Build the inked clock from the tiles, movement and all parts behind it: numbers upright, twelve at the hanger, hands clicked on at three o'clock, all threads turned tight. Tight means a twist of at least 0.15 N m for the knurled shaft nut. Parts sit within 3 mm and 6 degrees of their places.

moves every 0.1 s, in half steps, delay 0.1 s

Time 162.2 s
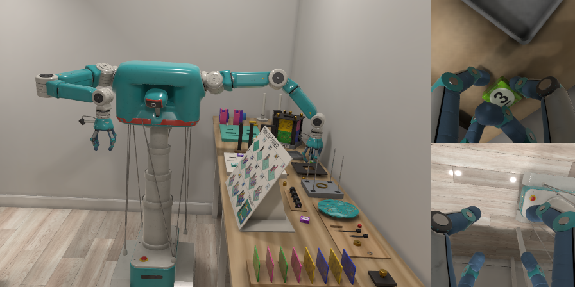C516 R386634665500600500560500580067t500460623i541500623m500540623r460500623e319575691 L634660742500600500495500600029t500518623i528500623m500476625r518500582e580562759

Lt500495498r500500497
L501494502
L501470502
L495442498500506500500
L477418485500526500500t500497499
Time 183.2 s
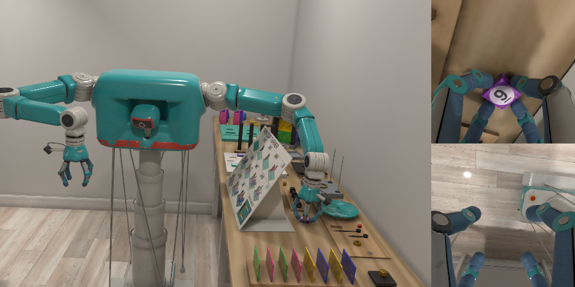C516 R390634568500600500560500580067t500460623i541500623m500540623r460500623e323575594 L591660579495600502471501404029t500520624i523500623m500477624r479500624e580574640

Lt500495497i496500498m500506497r506500497
Lt500492496i491500496m500511495r511500495
Lt500490496i489500495m500513495r513500494
L498484501
L500460500
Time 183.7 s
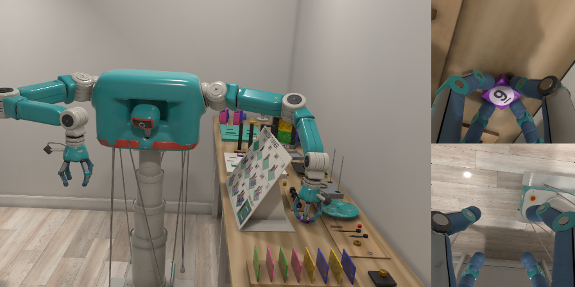C516 R390634568500600500560500580067t500460623i541500623m500540623r460500623e323575594 L591660579495600502471501404027t500519623i522500623m500478623r481500623e581573640

L501428497
L504398492499496498500i489500495m500513495r512500495
L505382483499494498500
L505380473499492498500t500491496i488500495r513500495e495458493
L507382466499490498500r513500494
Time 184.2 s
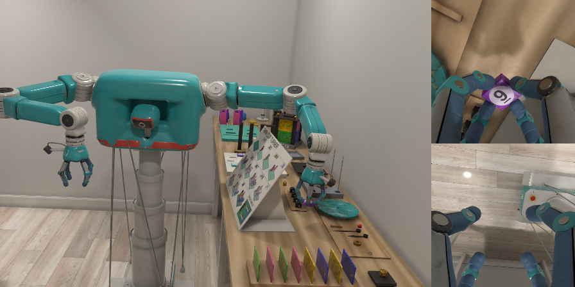C516 R390634568500600500560500580067t500460623i541500623m500540623r460500623e323575594 L591636576495600502473500404027t500519623i521500623m500479623r481500623e581562642

L508380463499488496500
L507382461500486496500
L507380461500486496500
L504382460499488496500
L505382462499488496500
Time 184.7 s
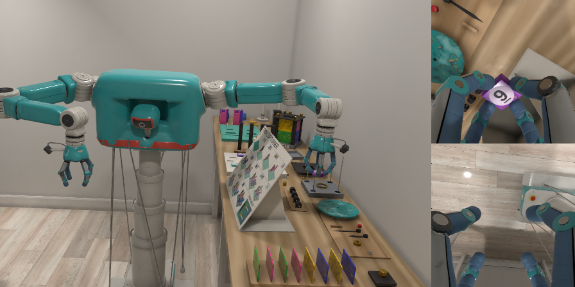C516 R390634568500600500560500580067t500460623i541500623m500540623r460500623e323575594 L593608566498600501484501401027t500519623i521500623m500479623r481500623e578557636

L505396466499490496500
L504420475499492498500
L503450486499494498500
L502478495
hold
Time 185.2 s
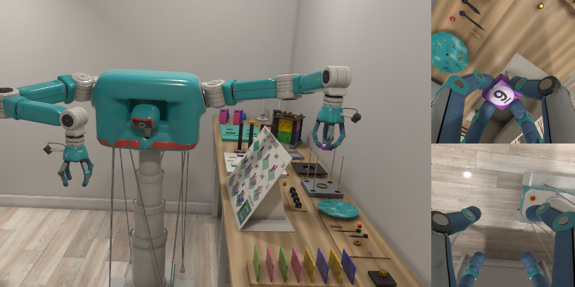C516 R390634568500600500560500580067t500460623i541500623m500540623r460500623e323575594 L594585558499600500493500400027t500519623i521500623m500479623r481500623e571551624

hold
hold
hold
B501500498
B501500489
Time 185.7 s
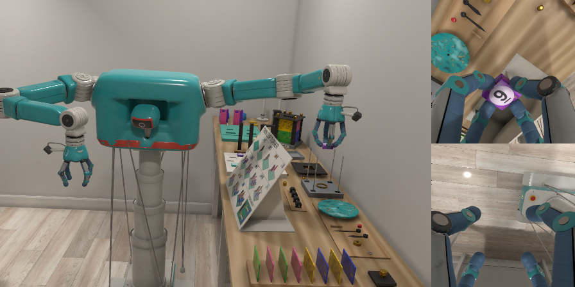C516 R390634568500600500560500580067t500460623i541500623m500540623r460500623e323575594 L594584558500600500493500400027t500519623i521500623m500479623r481500623e570551623

B500500472
R497498503 L496496500 B499500454
B500498444
L497498499 B500496445
B500495454
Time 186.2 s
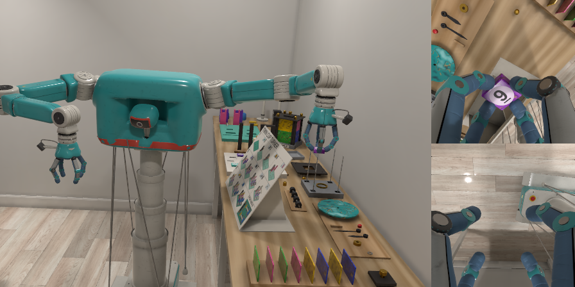C516 R377634575500600500570500571067t500460623i541500623m500540623r460500623e314575612 L579584538500600499480499402027t500519623i521500623m500479623r481500623e563551603

B500493470
L504496505500500500500 B499492490
R503496501 L505496507 B494491503
B487490510
B480491509
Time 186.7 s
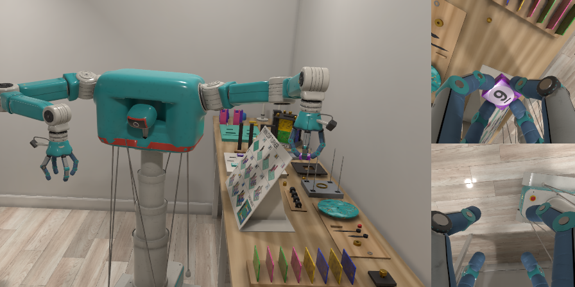C516 R374634578500600501573500568067t500460623i541500623m500540623r460500623e314575616 L574585533500600500475500403027t500519623i521500623m500479623r481500623e563551605

B473493506
L498496501 B466495506
B460496512
Li487500494m500514494 B454497520
L503496508 B448498528
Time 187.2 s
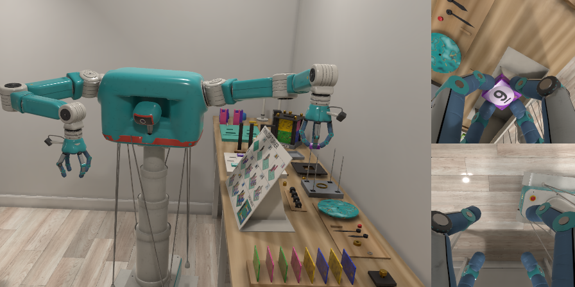C516 R383634589500600500567500574067t500460623i541500623m500540623r460500623e318575622 L586585561500600500484500401027t500519623i521500623m500479623r481500623e568551629

R501496502 B442499535
L500496504 B437500542
R501496504 B434501548
L500496504 B432502555
L501496504 B430502561
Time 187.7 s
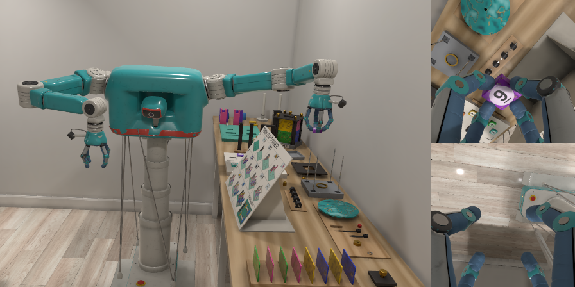C516 R395634619500600500556500583067t500460623i541500623m500540623r460500623e328575643 L600584621500600500498500400027t500519623i521500622m500479623r481500623e573551690

B429502567
R501498502 B429502570
B429502575
R500498500 L501498502 B431502578
B433502579
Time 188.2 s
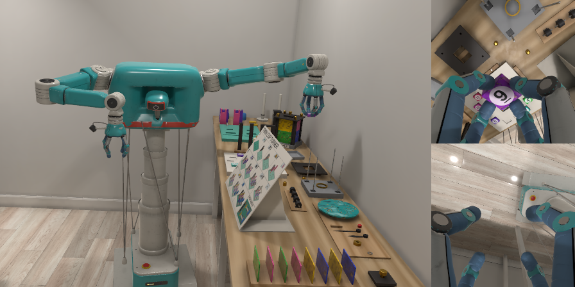C516 R405634648500600500543500590067t500460623i541500623m500540623r460500623e334575659 L607584680500600500513500401027t500519623i521500622m500479623r481500623e570551739

B437502577
B442503574
B446503571
L499498498 B451503568
B458504562
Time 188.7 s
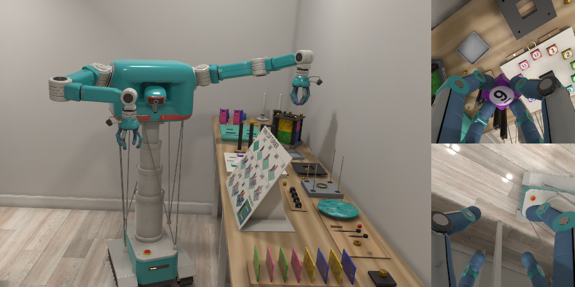C516 R412634676500600500527500596067t500460623i541500623m500540623r460500623e340575676 L606584743500600500530500405027t500519623i521500622m500479623r481500623e560551795

B465504558
B472504553
L501498497 B480504547
B487505540
R499498498 L501498497 B495506528
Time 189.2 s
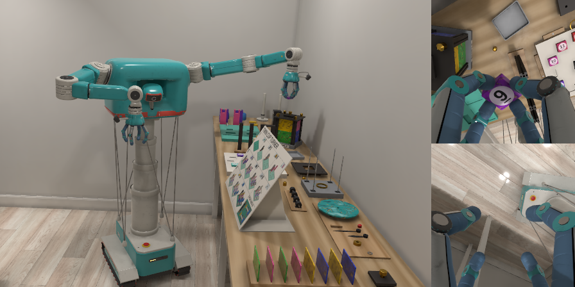C516 R415634692500600500516500599067t500460623i541500623m500540623r460500623e344575684 L601584780500600500540500408027t500519623i521500622m500479623r481500623e549551826

hold
L500500496
R496498501 L497498497
R495496504
hold
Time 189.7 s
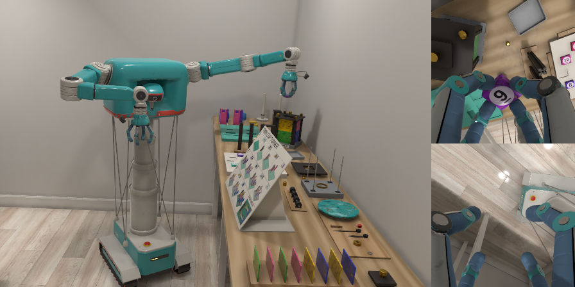C516 R420634694500600500511500599067t500460623i541500623m500540623r460500623e348575682 L601585790500600500544500410027t500519623i521500622m500479623r481500623e547551834

hold
hold
hold
L499496503
L498498501 B500500500
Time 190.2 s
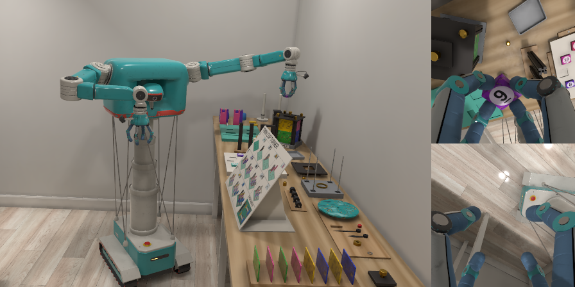C516 R419634694500600500511500599067t500460623i541500623m500540623r460500623e348575682 L601584790500600500544500410027t500519623i521500622m500479623r481500623e547551834

L483508487500504500500
L462518473500508500500
L442532451499514503500
L424544432500518504500
L412550424500520504500
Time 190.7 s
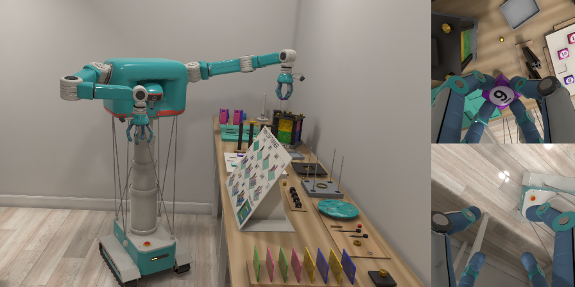C516 R419634694500600500511500599067t500460623i541500623m500540623r460500623e348575683 L591590782499600500537500407027t500519623i521500622m500479623r481500623e547554836

L408552423499522503500
L408552423499522503500
L408552423500520504500
L410554424498520505500
L414560427497520503500
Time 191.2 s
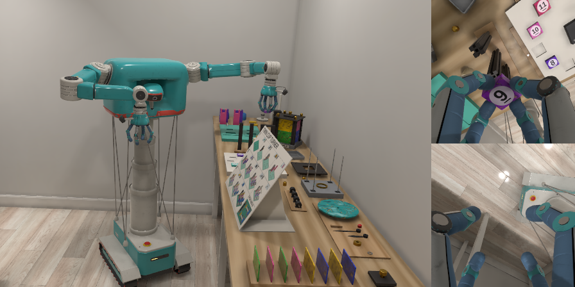C516 R419634694500600500511500599067t500460623i541500623m500540623r460500623e348575682 L567605760496600500518501402027t500519623i521500622m500479623r481500623e548561827

L429576441499518503500
L445598454499514503500
L464614471499508503500
L479620484498504501500
L489602493
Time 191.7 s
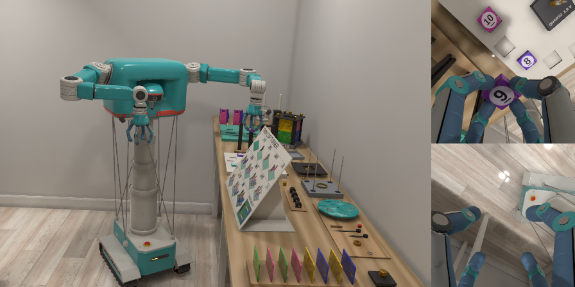C516 R419634694500600500511500599067t500460623i541500623m500540623r460500623e348575682 L552631747494600500506501400027t500519623i521500622m500479623r481500623e547574817

L492576496498502501500
L495542498
L498514501
hold
hold
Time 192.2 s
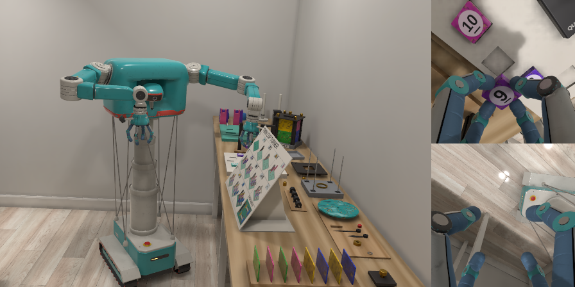C516 R419634694500600500511500599067t500460623i541500623m500540623r460500623e348575682 L551646746494600500505500400027t500519623i521500622m500479623r481500623e546580816

hold
hold
hold
L499494503
hold
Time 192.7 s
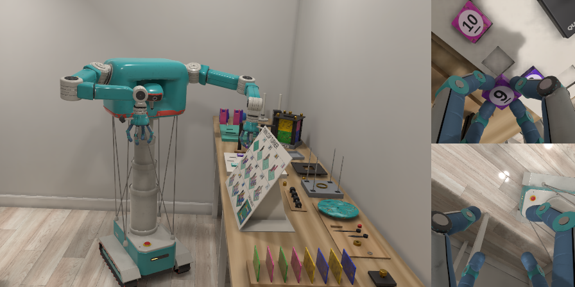C516 R419634694500600500511500599067t500460623i541500623m500540623r460500623e348575682 L551646746494600500505500400027t500519623i521500622m500479623r481500623e546580816

hold
hold
L511512494
L519528489501500497500
L517538487
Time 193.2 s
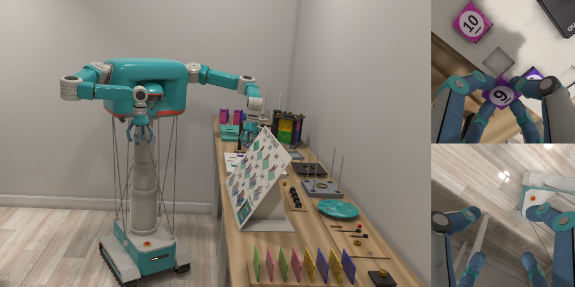C516 R419634694500600500511500599067t500460623i541500623m500540623r460500623e348575682 L553647745494600500505500400027t500519623i521500622m500479623r481500623e545581814

L512536491
L508528497
L503518501
hold
hold
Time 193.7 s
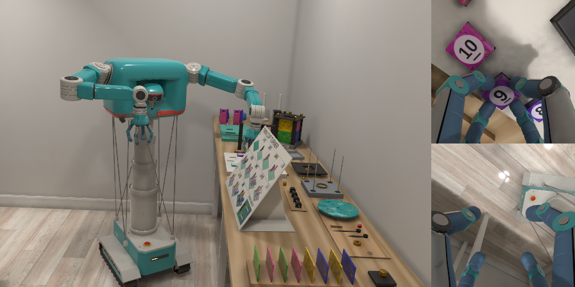C516 R419634694500600500511500599067t500460623i541500623m500540623r460500623e348575682 L555655743494600500505500400027t500519623i521500622m500479623r481500623e543585811

L499498503
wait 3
Lt500495498i493500497m500507497r507500497
Lt500501500i499500500m500501500r501500500
Lt500502500i501500500m500499500r499500500
Lt500503500i503500500m500497500r497500500
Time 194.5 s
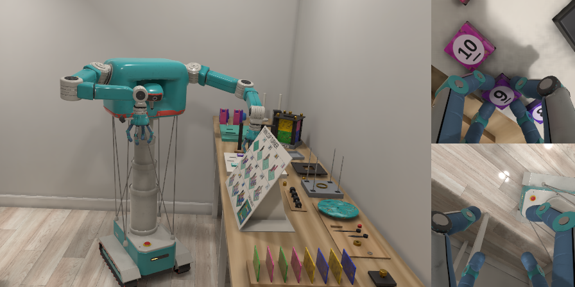C516 R419634694500600500511500599067t500460623i541500623m500540623r460500623e348575682 L555656743495600500505500400028t500520623i522500622m500478623r480500623e544585812

Lt500503500i504500500m500496500r496500500
Lt500506500i506500500m500494500r493500500
Li506500501m500497500r495500500
Li506500501m500498500
Li505500501
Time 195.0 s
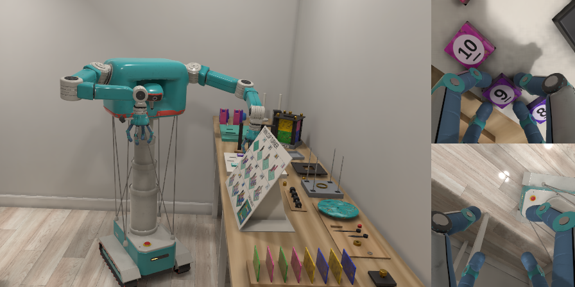C516 R419634694500600500511500599067t500460623i541500623m500540623r460500623e348575682 L555655743495600500505500400041t500527623i527500623m500473623r473500623e544585812

Li505500501
L500484500
L499458503
L500422504498502501500i499500500
L499392509i497500500
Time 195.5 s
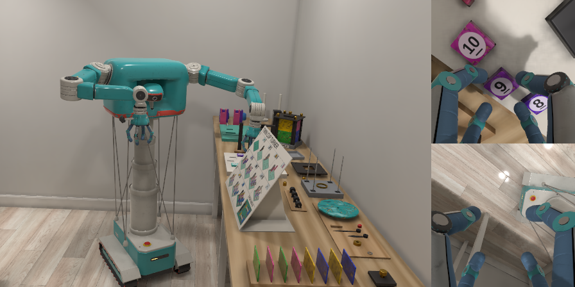C516 R419634694500600500511500599067t500460623i541500623m500540623r460500623e348575682 L555647744494600500504500400041t500527623i532500624m500472623r473500623e545581813

L499372513500504500500i496500500
L498368518e509430520
L497374533500508500500
L495386555500516500500
L495416585499524498500
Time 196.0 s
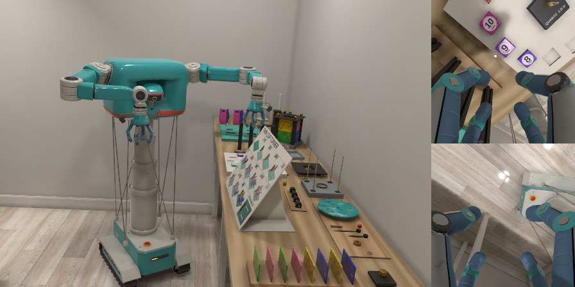C516 R419634694500600500511500599067t500460623i541500623m500540623r460500623e348575682 L554614751495600500497499400042t500527623i528500623m500472623r473500623e548564822

L498454611499530498500
L501486625500534500500
L508500631498538501500
L513510629498538501500
L518522625500538500500
